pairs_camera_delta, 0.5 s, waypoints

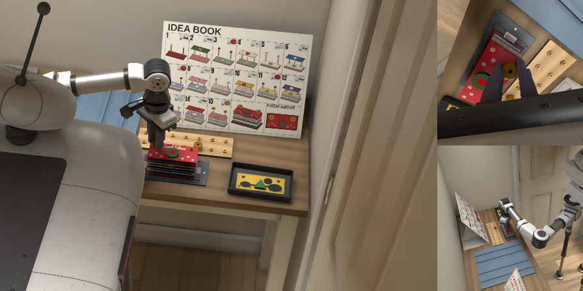R -167 -12 1940, -7 72 69, -66 -55 51, 22. Base. Camera 1434, 7 -72 -69

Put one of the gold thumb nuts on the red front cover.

position x=+1 y=+1 z=+1 rotation rx=-1.2 ry=+12.2 rz=+11.7 grip=+10 | base forward=+0 left=+0 turn_left=+0.0
